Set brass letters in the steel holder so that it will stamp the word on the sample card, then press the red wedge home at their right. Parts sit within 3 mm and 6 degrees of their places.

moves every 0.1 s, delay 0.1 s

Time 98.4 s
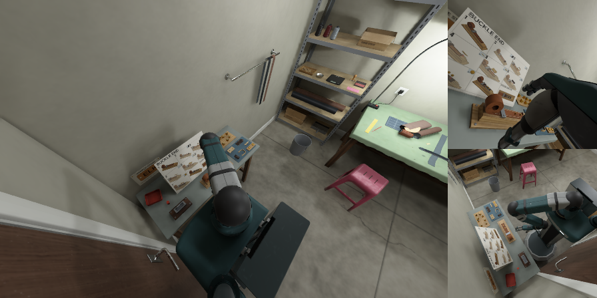C553 R484731349484588545479452585096t515488623i521606624m504606625e484635361 E451553

hold
E507500
E524502
E551504
E581506
E609507
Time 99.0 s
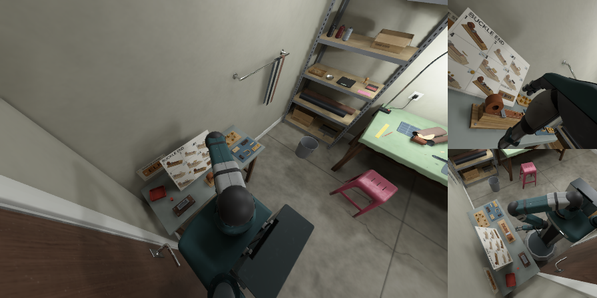C554 R498731350490588547490452587096t515488623i521606624m504606625e500634362 E458554

E633509
E652510
E665511
E670511
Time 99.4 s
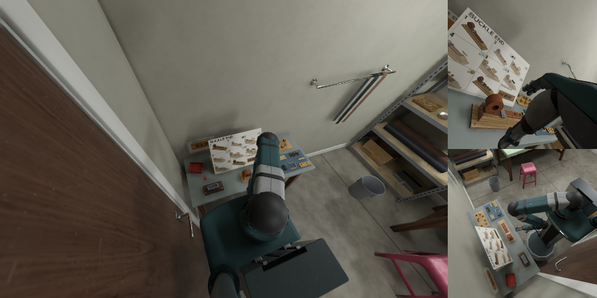C556 R563730333517588545538452579096t515488623i521606624m504606625e572634343 E491556

E668511
E658511
E642510
E620508
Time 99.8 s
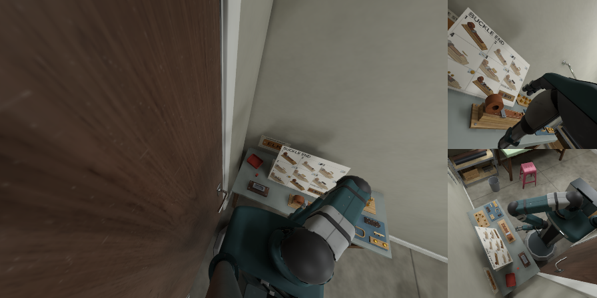C559 R615729269542588523580452535096t515488623i521606624m504606625e628633271 E531558

E592506
E561504
hold
hold
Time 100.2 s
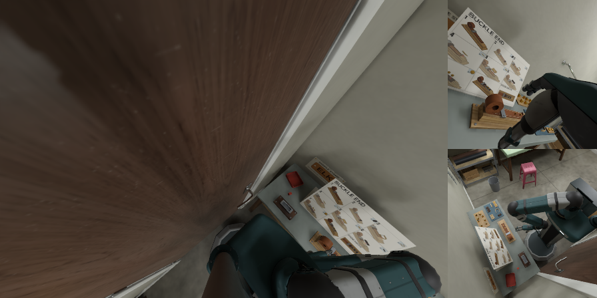C560 R621728224547588506588452502096t515488623i521606624m504606625e633632220 E553560

hold
hold
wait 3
B500500499
B500500495
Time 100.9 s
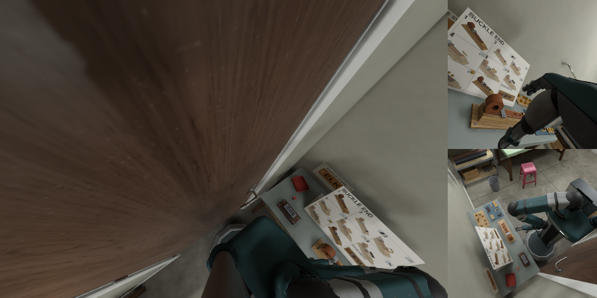C560 R621728220548588504588452500096t515488623i521606624m504606625e633632216 E555560

B500500488
B500500481
B500500475
B500500470
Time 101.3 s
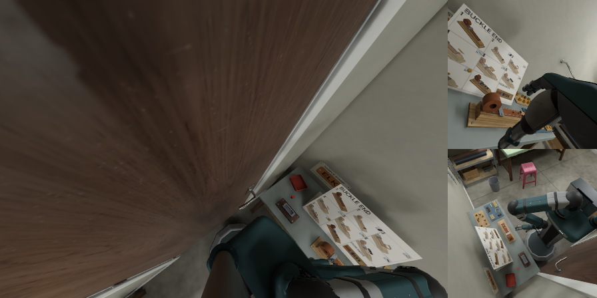C560 R621728220548588504588452500096t515488623i521606624m504606625e633632215 E555560

B500500464
B500500458
R500500499 B500500452
B500500448
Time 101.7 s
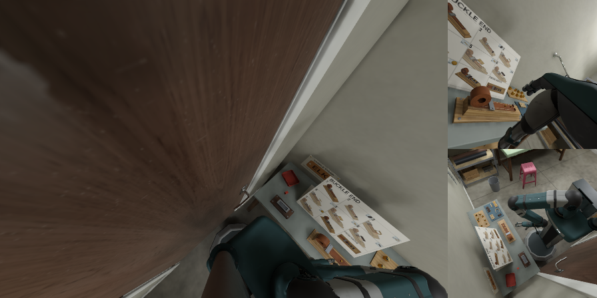C560 R621728220548588504588452500096t515488623i521606624m504606625e633632214 E555560

B500500443
B500500438
B500500433
B500500430
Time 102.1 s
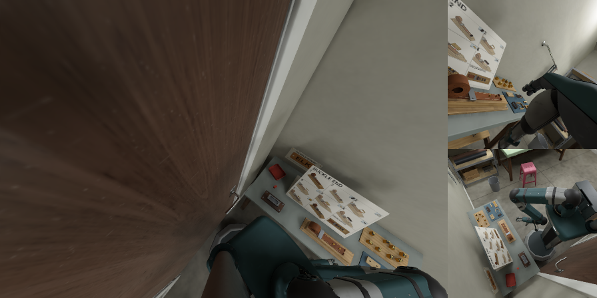C560 R621728220548588504588452500096t515488623i521606624m504606625e633632214 E555560

B500500426
B500500423
B500500420
B500500418
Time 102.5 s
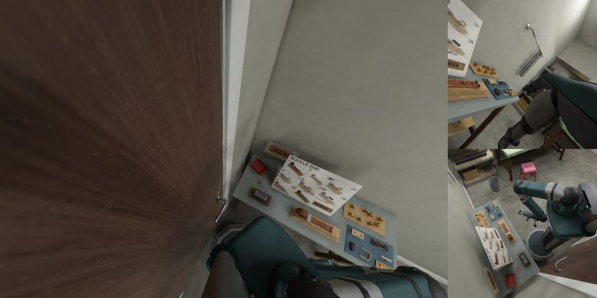C560 R621728220548588504588452500096t515488623i521606624m504606625e633632213 E555560

B500500416
B500500414
B500500412
B500500413
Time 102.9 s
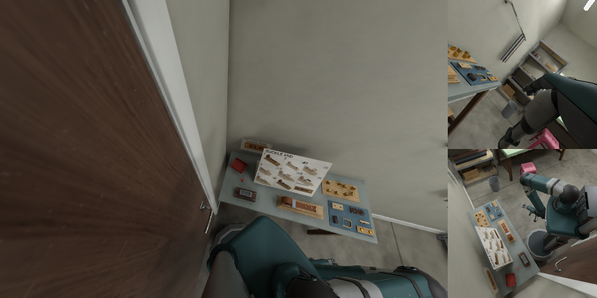C560 R621728220548588504588452500096t515488623i521606624m504606625e633632213 E555560

B500500413
R500500499 B500500412
B500500412
R500500499500500500500 B500500414
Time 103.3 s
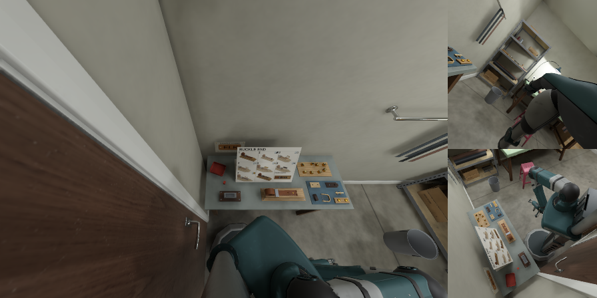C560 R621728220548588504588452500096t515488623i521606624m504606625e633632213 E555560

R500500500 B500500416
B500500418
B500500421
B500500424
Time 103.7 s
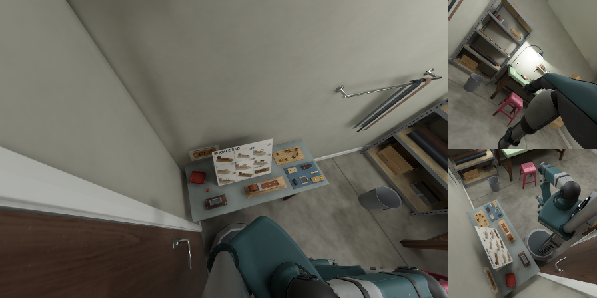C560 R621729220548588504588452500096t515488623i521606624m504606625e633632213 E555560

B500500427
B500500430
B500500434
B500500439
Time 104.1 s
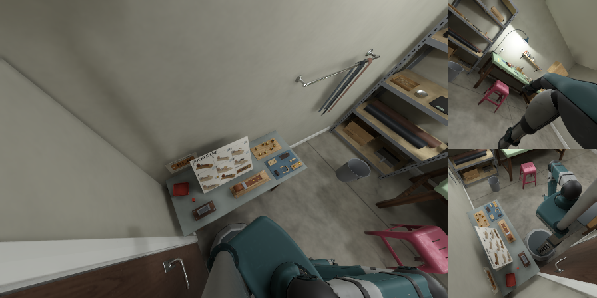C560 R621728220548588504588452500096t515488623i521606624m504606625e633632214 E555560

B500500444
B500500449
B500500454
B500500460
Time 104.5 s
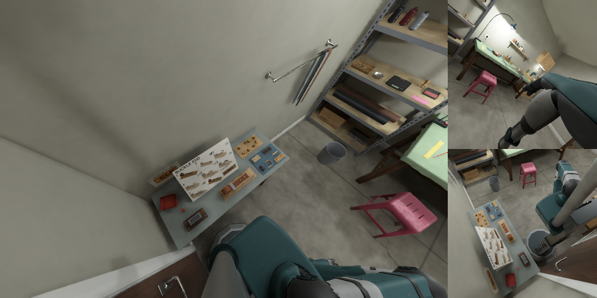C560 R621729220548588504588452500096t515488623i521606624m504606625e633632215 E555560

B500500465
B500500471
B500500477
R500500501 B500500484
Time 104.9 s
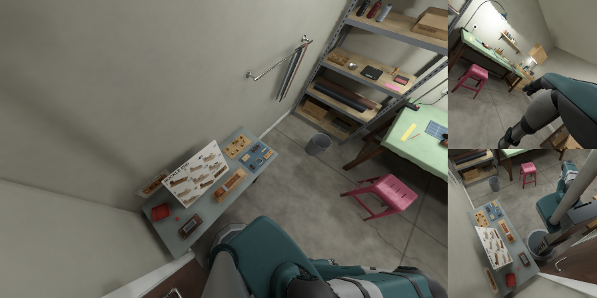C560 R621729220548588504588452500096t515488623i521606624m504606625e633632215 E555560

B500500490
hold
B502500505
B506500516
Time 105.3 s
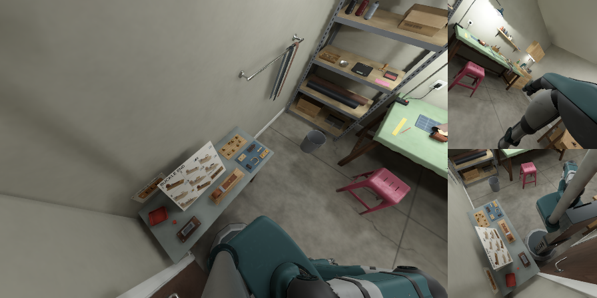C560 R621729220548588504588452500096t515488623i521606624m504606625e633632217 E555560

B511500529
R501500501500500500500 B515501540
R500500501 B518501550
B521501558
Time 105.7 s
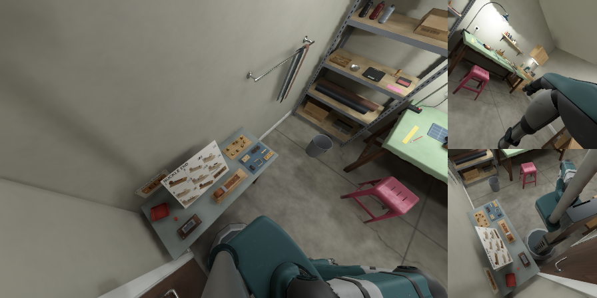C560 R621728220548588504588452500096t515488623i521606624m504606625e633632219 E555560

R500500501 B524501566
B527502573
B529502577
B530502579
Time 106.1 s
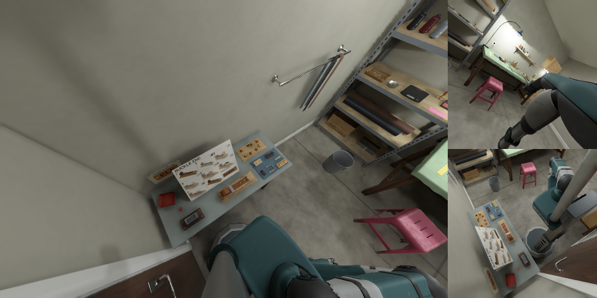C560 R621729220548588505588452500096t515488623i521606624m504606625e634632220 E555560

B530502580
B529502580
B528502577
B527502573
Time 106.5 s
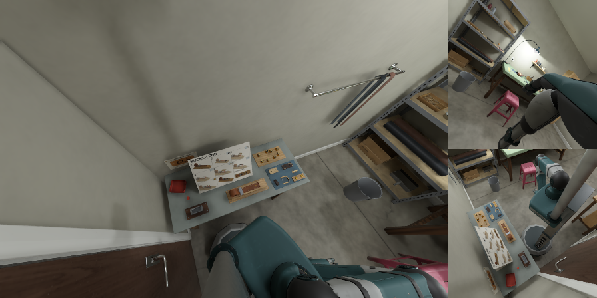C560 R621729220548588505588452500096t515488623i521606624m504606625e633632220 E555560

B525502567
B522502559
B519501550
B516501540
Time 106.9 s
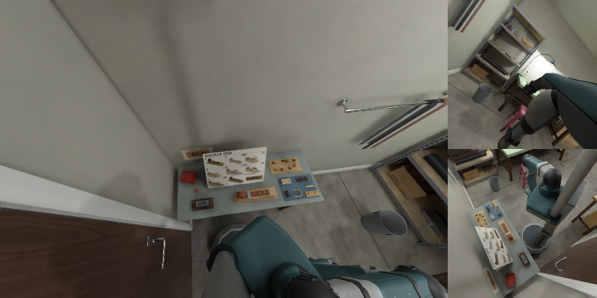C560 R621729220548588505588452500096t515488623i521606624m504606625e633632218 E555560

B511501529
B507501518
R499500499
hold
